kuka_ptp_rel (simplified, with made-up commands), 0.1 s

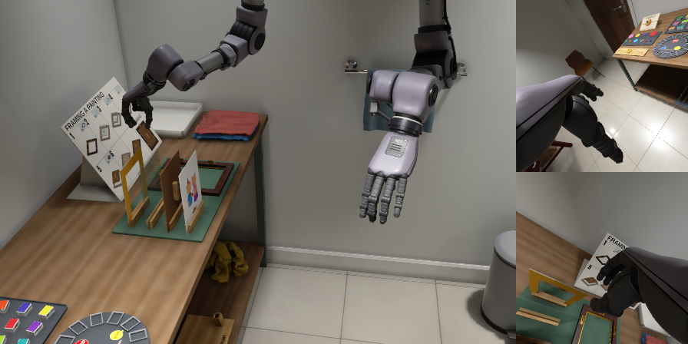R joints -1 11 91 -25 -83 79, 414 -444 292, 0 0 -100, 23 -97 0, 35, tips 15 22 124, 23 72 126, 5 72 125, -11 40 67, -27 37 60. L joints 10 14 98 14 -71 2, 539 353 362, 0 0 -100, -100 0 0, 96, tips 15 12 123, 26 -105 124, 5 -106 125, -16 -106 122, -40 -102 103. Torso joints 790. Base. Camera 1451 694 996, -71 -49 -51, -55 83 -4

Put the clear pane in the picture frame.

R: PTP_REL {A1 0.05, A2 0.00, A3 -0.03, A4 0.00, A5 0.00, A6 -0.01}
R: GRIP(34.8)
L: PTP_REL {A1 0.05, A2 -0.02, A3 -0.04, A4 -0.01, A5 0.00, A6 -0.01}
SET_base({forward -3.7, left -2.0, turn_left 1.88})
